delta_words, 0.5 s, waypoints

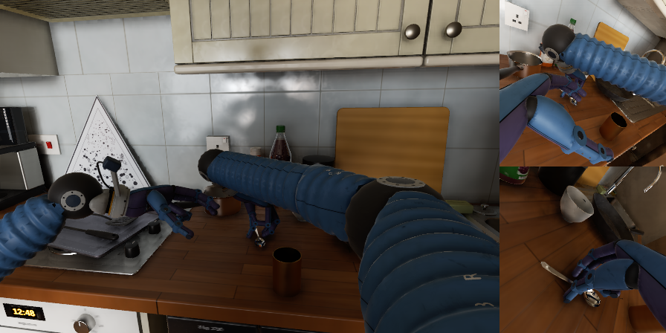R 13 395 721, 5 100 0, 100 -5 6, 28, tips 15 18 144, 23 61 142, 6 61 142, -9 31 71. L -105 255 523, 88 40 -26, -28 0 -96, 100, tips 15 16 141, 23 -98 142, 7 -99 143, -9 -32 70. Camera 1321, -1 27 96, 100 2 0

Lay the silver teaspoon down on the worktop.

R right 2 up 23 tipaway 0 close 1t501501500i500500500m500500500r500500499 L right 0 open 1t500500500i500500500m500500500r500500499
